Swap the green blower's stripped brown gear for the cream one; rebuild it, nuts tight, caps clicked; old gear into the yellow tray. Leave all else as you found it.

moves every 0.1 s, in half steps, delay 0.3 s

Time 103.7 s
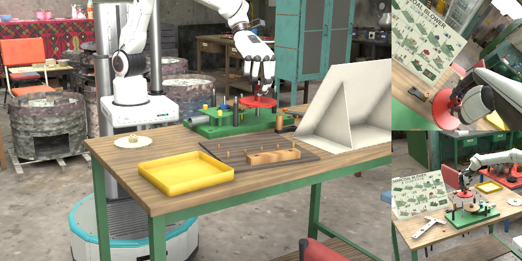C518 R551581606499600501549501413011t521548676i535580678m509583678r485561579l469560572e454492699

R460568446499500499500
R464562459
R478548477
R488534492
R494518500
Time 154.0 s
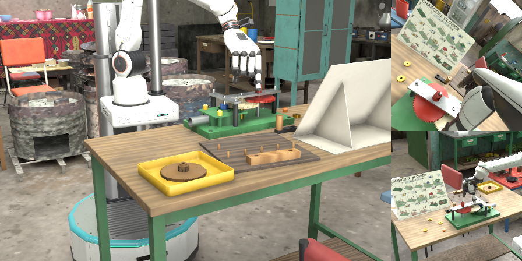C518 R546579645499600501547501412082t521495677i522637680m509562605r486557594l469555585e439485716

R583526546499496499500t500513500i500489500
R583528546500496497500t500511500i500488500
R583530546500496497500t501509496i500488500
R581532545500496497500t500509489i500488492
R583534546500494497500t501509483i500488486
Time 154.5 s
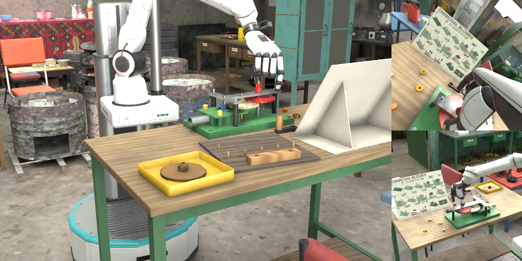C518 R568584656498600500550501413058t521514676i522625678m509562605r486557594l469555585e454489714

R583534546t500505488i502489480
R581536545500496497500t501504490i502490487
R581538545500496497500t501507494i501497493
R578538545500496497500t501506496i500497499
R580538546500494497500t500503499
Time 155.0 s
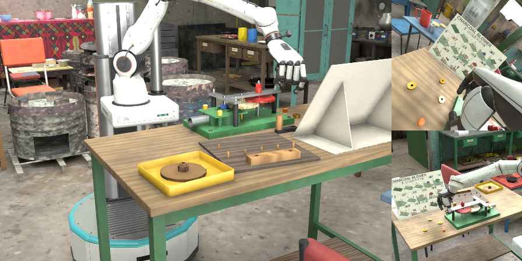C518 R591593669498600500553501415032t522529661i522603663m509562605r486557594l469555585e473498713

R574536541t500500499
R565534535500496497500t500501500
R548528525
R530522517
R514510508
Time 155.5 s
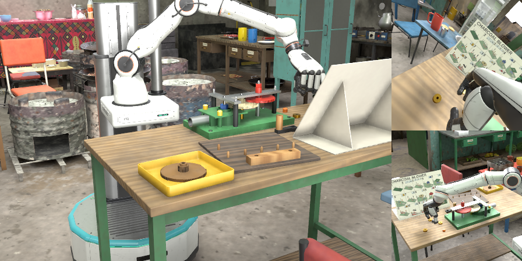C518 R614604681498600500557501418023t523535655i524597657m509562605r486557594l469555585e492514716

hold
R499496499500498497500
hold
hold
R494518503500500497500t501503500i501497500
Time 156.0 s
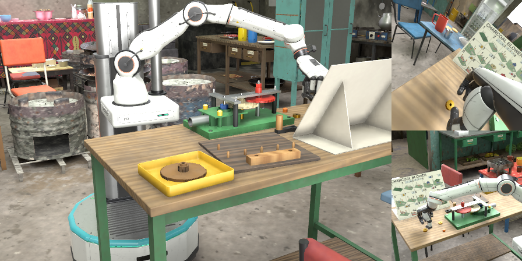C518 R622610685498600500558501418022t523536655i524597657m509562605r486557594l469555585e498522717

R493540505t501505500i501495500
R493548505501500499500i501495500
R497538503i500495500
R497520500t500502500i500495500
R497506500i500495500
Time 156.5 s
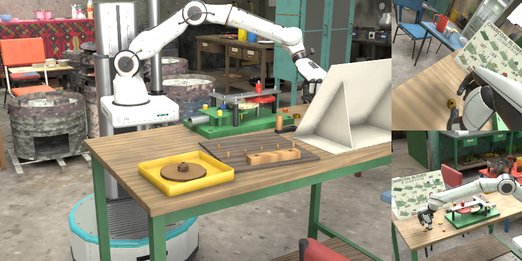C518 R621614685500600500558500419018t524538655i524595657m509562605r486557594l469555585e498522717

Rt500503500i500494500
Rt500499499i500499499
Rt500502498i500497498m500500499r500500498l501500499
Rt500505497i501494496m500500495r500500496l501501496
Rt501507498i501493497r500500496
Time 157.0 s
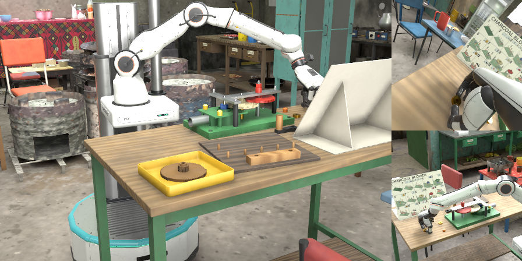C518 R621620685500600500558500419012t524542655i525589657m509561605r486557594l469555585e499523717

Rt501506498m500500495r500500496l501501496
R497494500t501508498i501493498m500500496r500500496l501501496
R494484497m500500496r500501496
R488470495500496500500m500500496r500501496l500501497
R475454488500492500500m500500496r500501496l500501497
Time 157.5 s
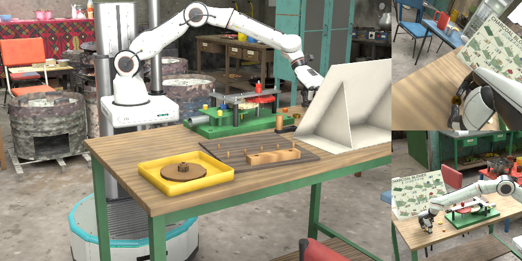C518 R621620685500600500558500419010t525542654i525587656m509561600r486557590l470556580e499523717

R461442480500488500500i501492497m500500496r500501496l500501497
R445436474501486499500m500501496r500501496l500501497
R435436467500484500500
R428436463500482500500m500502498r499502498l500501498
R426438462501482501500
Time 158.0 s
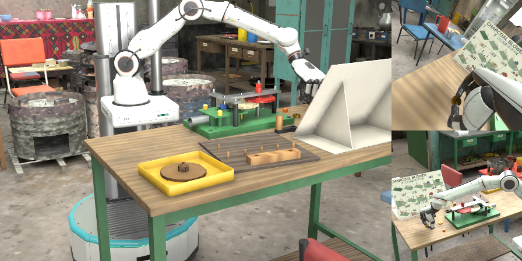C518 R616611683500600500563500422010t525543654i525587657m509562593r486558583l470558575e493515716

R423438462501482501500
R423442462501482501500
R420446459501482501500
R420452457501484501500
R428464463501486501500
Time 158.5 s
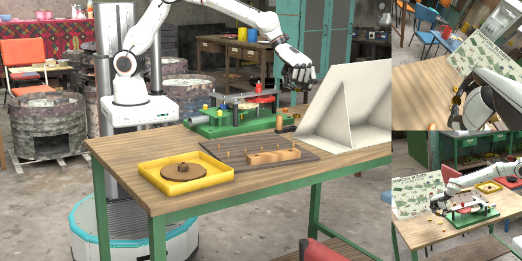C518 R597594673502600500575499434011t525543654i525587657m509564590r486560580l469559572e472497713

R436476469500486503500
R454496476500490503500
R468510484501492501500
R484512494
R494502497501500501500
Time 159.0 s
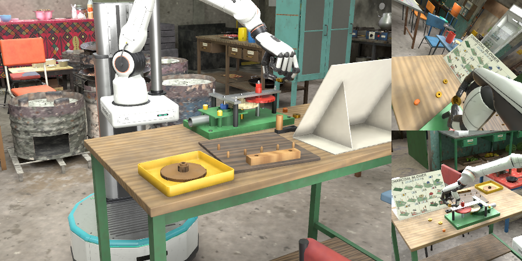C518 R578584663502600499584498446011t525543654i525587657m509564590r486560580l469559572e454489712

hold
hold
R497498500499500501500
R499498499
R500498497500500503500
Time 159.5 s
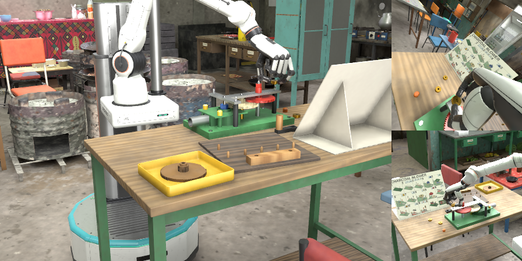C518 R574585661501600501586499449011t525543654i525587657m509564590r486560580l469559572e452488712

R500502494
R500508494
R499510499
R497508503
R497508503
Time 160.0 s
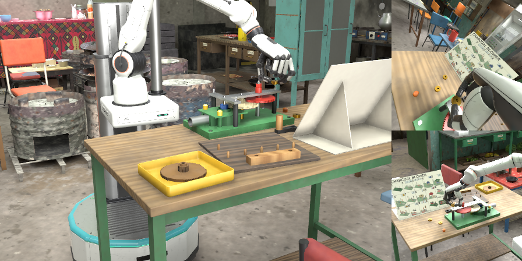C518 R574586660499600500586501449011t525543654i525587657m509564590r486560580l469559572e453489711

R496510502
R496510502
R496506502
hold
hold
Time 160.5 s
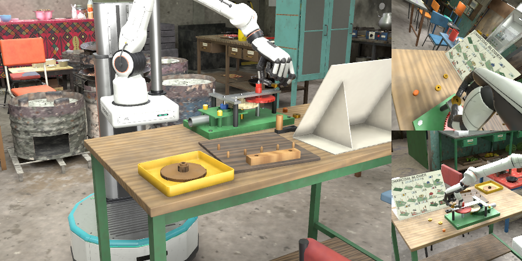C518 R574589660499600500586501449011t525543654i525587657m509564590r486560580l469559572e454489711

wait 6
R496498502t500506498m500500499r500501499
Rt500503499i501496498
Rt500499500i500501500m500500501r500499500
Rm500500501r500499500
R499494501t500498500i500501500
R497494500t500497500i500501500
R491494492500500497500t500496500i500503500
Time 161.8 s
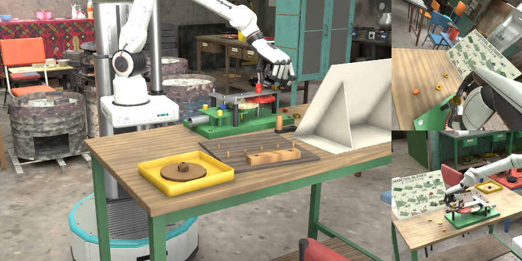C518 R574590660499600500586501449012t525542655i525589657m509564590r486560580l469560572e454489711

R485494484t499494500i499509499m500498507r500497504l501498505
R482492475t499496500i499509499m500498510r500498509l500498504
R479494473i499504499m500498510r500499507l501497508
R485496484i500499500m500500508r500500504l500499505
Rr500500503l500500504
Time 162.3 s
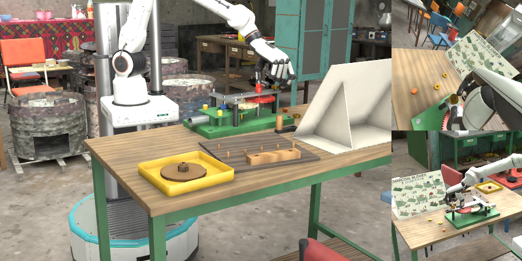C518 R572589658500600500586500449021t524537655i524596657m509562594r486558582l469558575e453489711

R497498500t500501500m500501503r500500503l501500502
Rr500500503l501500502
Rm500500501r500500503l501500502
Rr500500503l500500502
R510498495
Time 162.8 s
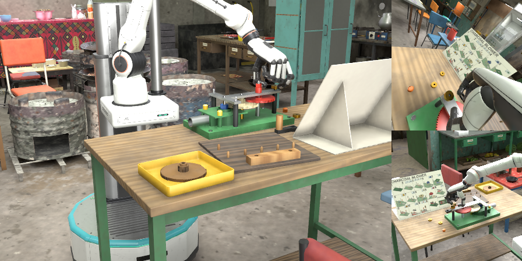C518 R570589654500600500586500449022t524536655i524597656m509562604r486557590l469556582e452489710

R529500489l501499501
R535502500l501499501
R524500527
R522496542
R540496542
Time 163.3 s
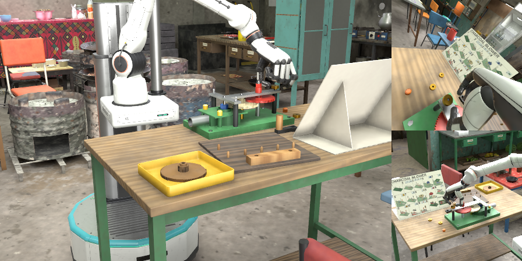C518 R574589653500600500586500449021t524536655i524597656m509562605r486557594l470556584e455490709

R533498538499500499500t506505499
R497500538t507509497
R460502531t504509497
R447496522t500502500
R458496502t499499501
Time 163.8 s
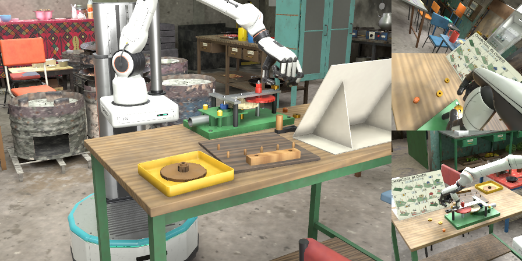C518 R581589663500600500586500449024t524534655i524597656m509562605r486557594l470555585e459491710

R473498473t498498501
R471500457
R452502458i499496499
R465502465i500494499
R506502464i501493499
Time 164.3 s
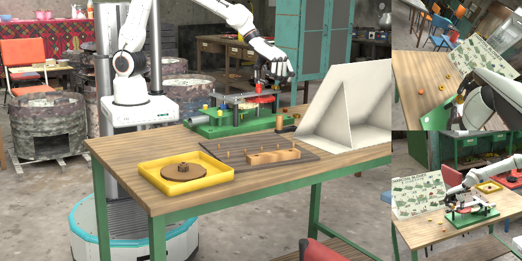C518 R572588663501600499586499450023t524537655i524601658m509562605r486557594l470555585e451488713

R541500467i500498499
R547500478i500501500
R537498498
R521496527
R522494542
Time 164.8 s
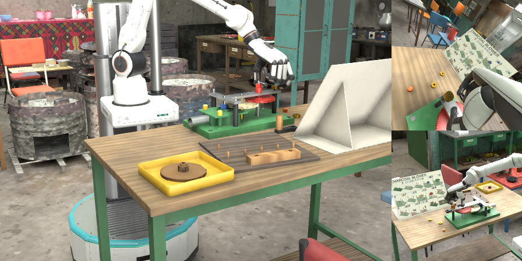C518 R572589654500600500586500449021t524537655i524595656m509562605r486557594l470555585e453489710

R540496542
R531498537t506505499
R497502538t508510497
R462502533t504509497
R446496523t500502499
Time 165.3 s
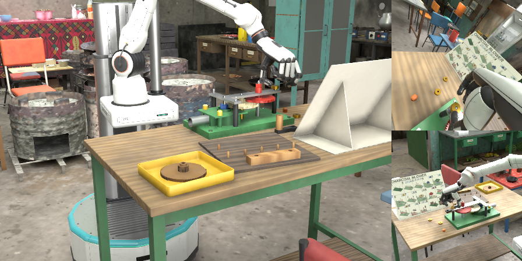C518 R580588661500600500586500449029t521528657i524597657m509562605r486557594l470555585e458491709

R456496500t498499500
R473500473t498498501
R473500456
R453502457i499496499
R463502463i500494499
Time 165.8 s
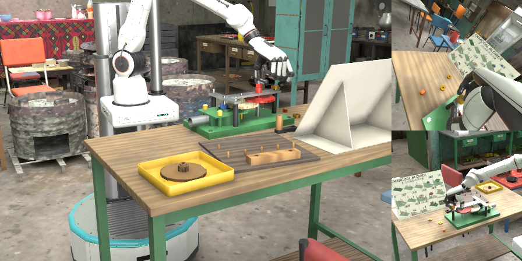C518 R573588666501600499586499449021t525538654i525599657m509562605r486557594l470555585e451488713

R504502466i500494499
R540500469i500498499
R549500477i500501500
R537498498
R521496527
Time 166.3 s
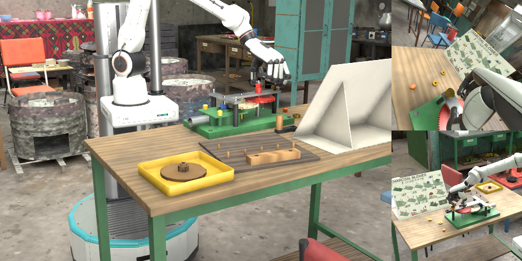C518 R569589655501600500586500449021t524537655i524596656m509562605r486557594l470555585e450488711

R522494542
R540496542
R531498540t506505499
R497502538t507509497
R462502530t503507497
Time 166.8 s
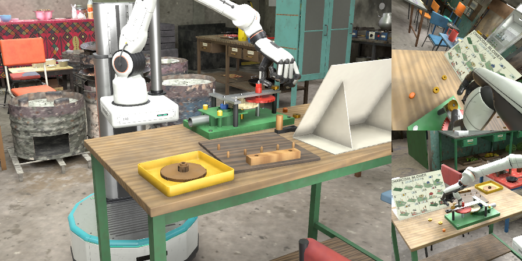C518 R578589658500600500586500449027t519531656i524597656m509562605r486557594l470555585e457490709

R447496522t500501500
R455496502t499499500
R472498474t498499501
R471500457t499499500
R453502457
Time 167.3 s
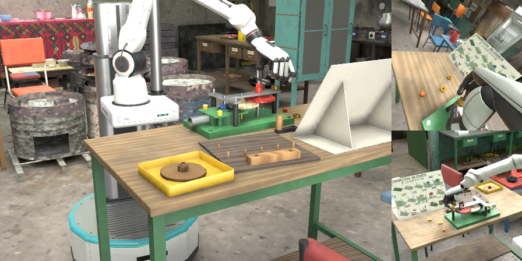C518 R573589667501600499586499449020t525537654i524597656m509562605r486557594l470555585e452488713

R465502465i500494499
R504502466i500494498
R540500469i500498499
R549500477i500501500
R537498498
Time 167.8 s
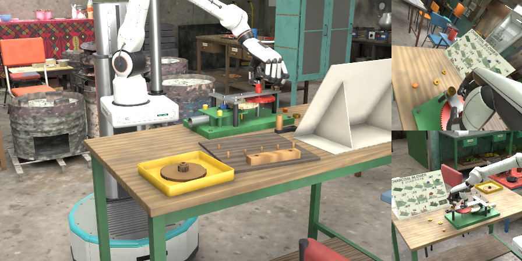C518 R567589657501600500586499449022t524536654i524597657m509562605r486557594l470555585e448487712

R522496526
R522496542
R540496542
R531498540t505505499
R497504538t508509497
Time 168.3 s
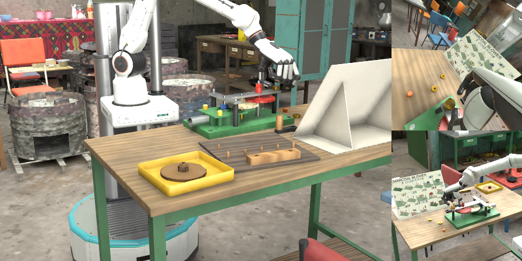C518 R576589656500600500586500449024t520533655i524597656m509562605r486557594l470555585e456490709

R463502531t504509497
R447496522t500501500
R458496502
R472500474t498498501
R471500457
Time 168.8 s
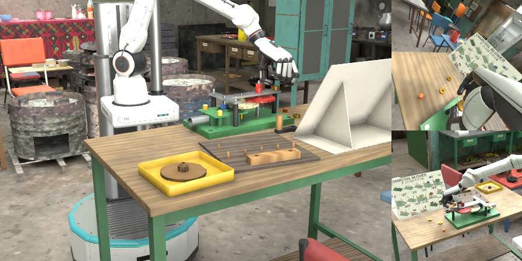C518 R576589666500600499586499449020t526538654i524597656m509562605r486557594l470555585e455489712

R451502455i499496499
R465502465i500494499
R504502466
R530500470i500499500
R519500485i500501500
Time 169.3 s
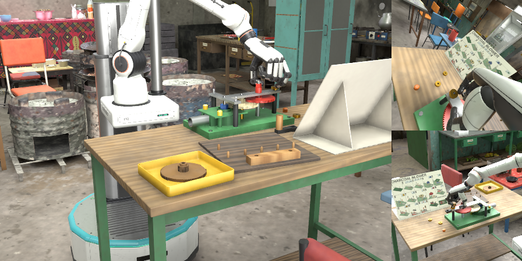C518 R567589659501600500586499449023t524536655i523599657m509562605r486557594l470555585e449487713

R503496497
hold
hold
R517498496
R535498494
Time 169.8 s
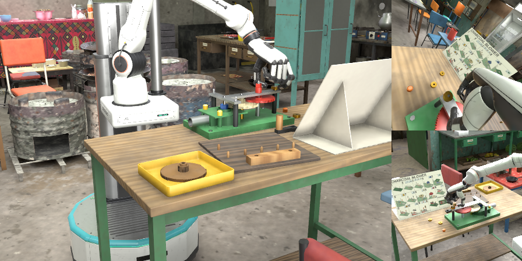C518 R570589654500600500586500449022t524536655i524597656m509562605r486557594l470555585e452489710

R530498514
R517498538
R529496543
R541496541t505503499
R514500538t507507498
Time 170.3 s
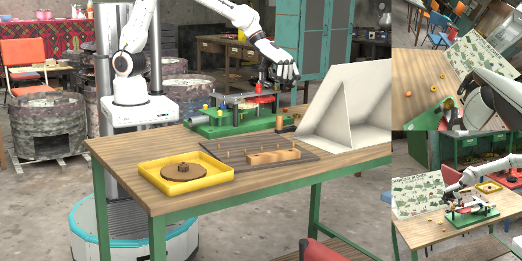C518 R576589655499600500586500449023t520535655i524597656m509562605r486557594l470555585e456490708

R479502535t506510496
R450498528t501503499
R448494515t499500500
R464498486t498499501
R477500463
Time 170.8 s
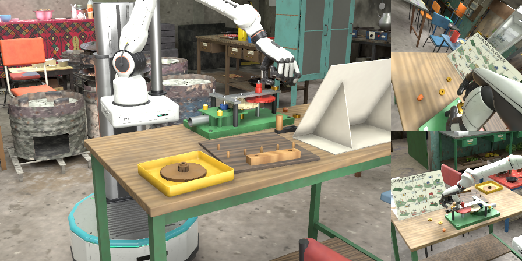C518 R577589666500600500586500449020t526537654i524597656m509562605r486557594l470555585e456490712

R463500452
R452502461i499495499
R482502467i500494499
R525500466
R544498473i500500499
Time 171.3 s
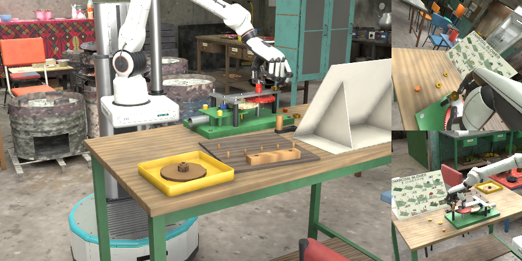C518 R568588660501600499586499449023t524537655i523602657m509562605r486557594l470555585e449487713

R538500489i500501500
R527496514
R521496536
R527496544
R534498545
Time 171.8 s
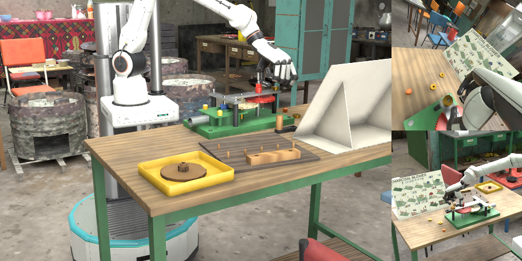C518 R574589654500600500586500449021t524537655i524597656m509562605r486557594l470555585e455490709

R515500543t510504499
R489502539t514506498
R472502507t506504498
R472500477t500503500i500497500
R479504470t499503501i501495500
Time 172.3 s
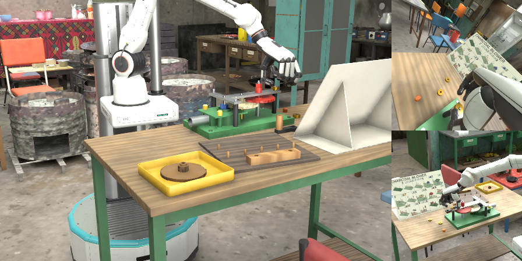C518 R579589664500600500586500450023t524535655i524597656m509562605r486557594l470555585e457490711

R488506481t498503501
R493502490t499503500i500495500
Rt500503500i500495500
Ri500495500
Rt500503500i500501500
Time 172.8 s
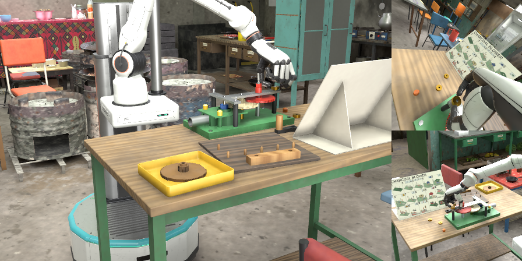C518 R574590660500600500586500449016t524540655i525592656m509562605r486557594l470555585e454489711

Rt500503498i501496498l500500499
Rt501512494i503486493m500500496r500500496l500501497
R497498500t502520490i504477488l501500496
Rt502522490i504476487m500500495r500500496l501501496
Rt503523490i505476488m500500495r500500496l501501496
Rr500500496
R496498502501504499500m500500496r500501496l500501497
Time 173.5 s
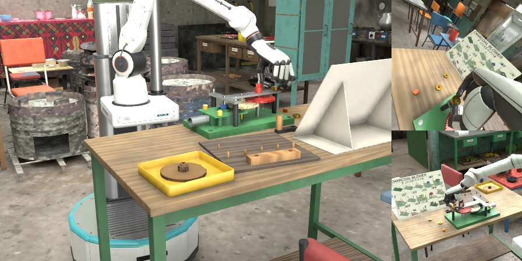C518 R574590660500600500586500449009t524544653i525588656m509562601r486557590l470556581e454489711

R496498504500518500500t502523489i501476486m500500496r500501496l500501497
R497498506500534500500
R496498502499542499500m500500496r499501496l500501497
R496498502499542499500
R496498502499548501500t507523489i505477488m500501497r499501497l500501497
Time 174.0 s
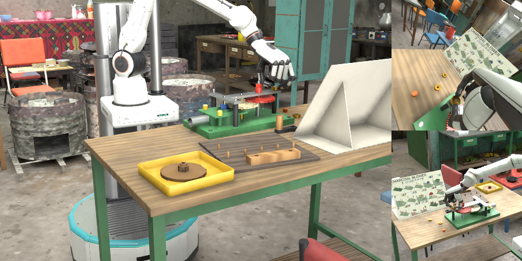C518 R574590660500600500581500441009t523544654i525588656m509562594r486558584l470558576e454489711

R497498503499564501500
R499498504497580500500i501477487m500502498r500502499
R503498508497588500500t505523489i493479488r500502499
R503496506499590501500
R499498504500590503500t511522489i498478487r500501499
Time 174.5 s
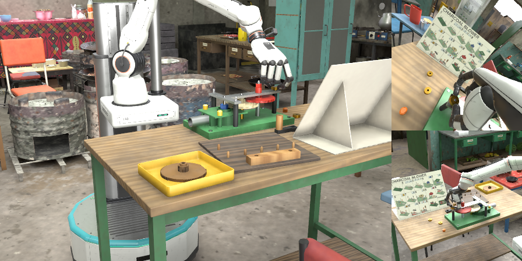C518 R572590659501600501542501409008t521545654i537585656m509563590r486559580l469559572e458490713

R500500506500588503500
R506500505500586503500
R509500505500578503500
R507498504500570503500
R507498504501566501500
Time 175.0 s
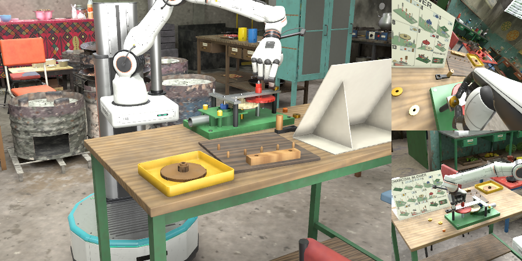C518 R572590661502600500461501408006t513546654i526583655m509564589r486561579l469559572e478502713

R510498504500548500500
R511498500500522500500
Rt516517490i503482490
hold
Rt514516490
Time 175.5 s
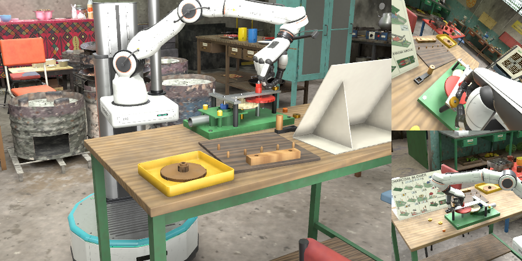C518 R572590662501600499419500442001t510551653i526583654m509564589r486561579l469559572e495519708

Rt513512492i503486492m500499502r500500502l500500502
R510500498t510501498i500498498m500499508r500498506l501498505
Rt510488503i498510502m500498515r500497512l501497509
R508498497t509483505i498513503r500498507l500498505
R504496496t511482505i498513503m500498506l500499502
R496496499t507492501i499506501m500500503r500500503l500500502
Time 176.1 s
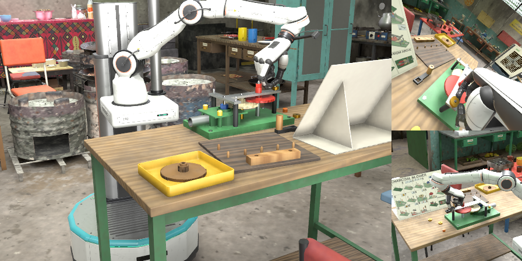C518 R572590662501600499418500443000t509553652i526584654m509563592r486560582l469558574e496520708

R496478499t505499498
R497464500l501500502
R501462501500494500500i500499500r500500502l501500502
R506472500500486500500t500501500l501500502
R507484498500484500500l500500502
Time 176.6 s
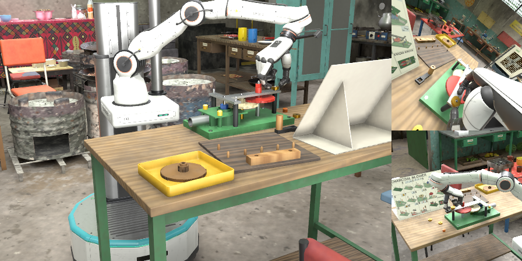C518 R574589661500600500418500442024t524535656i524598657m509561605r486558592l469556581e497521707

R510490498500484500500
R515498498500482500500
R522502496500480500500
R528508493500474500500
R534512493500468497500
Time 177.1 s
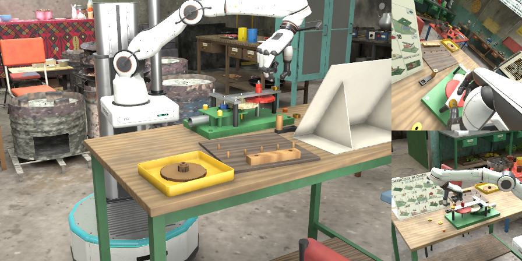C518 R576582661500600500425500434022t524536654i524597657m509562606r486558594l469556584e496520708

R535516494500466497500
R535516494500466497500
R537520496500464497500
R537522493498464496500
R537522493498464496500
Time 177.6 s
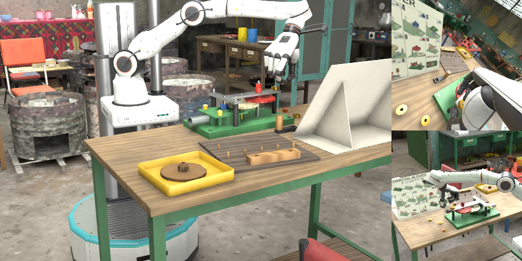C518 R584586659499600501445500417022t524536654i524597657m509562606r486558594l469556584e497522709

R535520494500464497500
R534522496500464497500
R532524494498464496500
R534524493498464496500
R534524493500464497500
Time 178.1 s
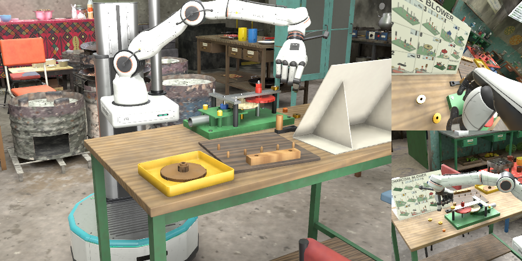C518 R595592657499600501476500403022t524536654i524597657m509562606r486558594l469556584e497521709

R532524494500464497500
R532524494500464494500
R534524493500464494500
R532526492500464497500
R529524495500466497500
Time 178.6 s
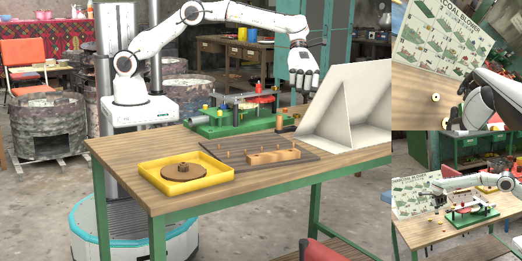C518 R604600655498600500510500400022t524536654i524597657m509562606r486558594l469556584e496521708

R527520495501470496500
R521516495501476496500
R515514495500482497500
R508506500500488497500
hold
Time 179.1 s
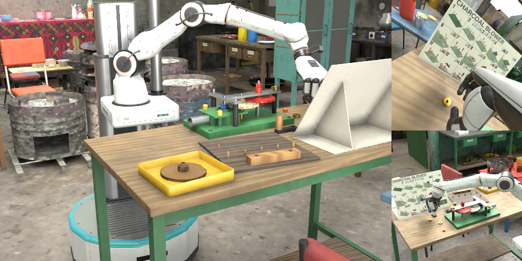C518 R613607653499600500541500409022t524536654i524597657m509562606r486558594l469556584e497522705

hold
hold
R496522502t500501500i500499500
R494542503501502499500t500505500i500495500
R496550502
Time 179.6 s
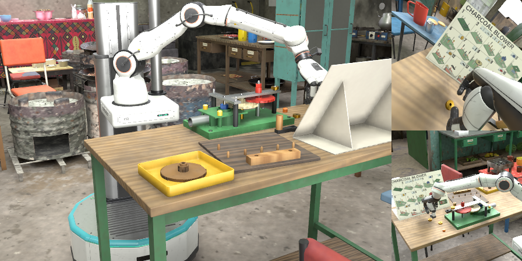C518 R616609652500600500549500413022t524536654i524597657m509562606r486558594l469556584e497523704

R497538500i501495500
R496522502i501495500
Rt501501500i501495500
R499496501t500502500i500495500
Rt500499500i500499499
